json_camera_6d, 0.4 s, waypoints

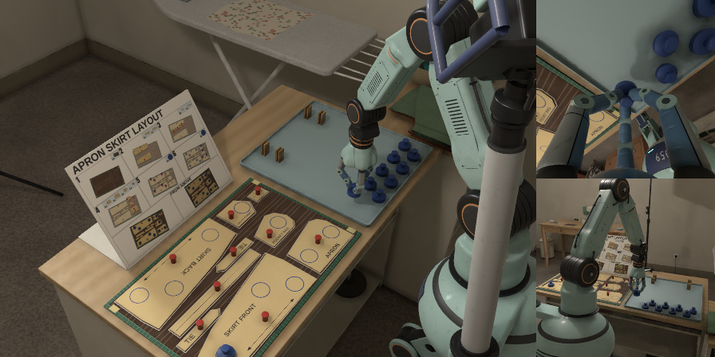R 238 19 1546, -1 75 67, 91 28 -30, 11, tips 0 -12 146, 12 7 146, -12 6 146. Base. Camera 1126, 0 -74 -67
{"arm": {"position": [0.238, 0.019, 1.546], "rotation": [0.408, -0.606, 0.683, 0.913, 0.276, -0.301], "gripper": 0.011, "thumb": [0.000, -0.012, 0.146], "index": [0.012, 0.007, 0.146], "middle": [-0.012, 0.006, 0.146]}, "base": [0.000, 0.000, 0.000]}

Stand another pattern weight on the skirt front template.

{"arm": {"position": [0.155, 0.068, 1.461], "rotation": [-0.004, -0.664, 0.747, 1.000, -0.002, 0.003], "gripper": 0.000, "thumb": [0.000, 0.002, 0.137], "index": [-0.007, -0.003, 0.133], "middle": [0.008, -0.005, 0.133]}, "base": [0.000, 0.000, 0.000]}
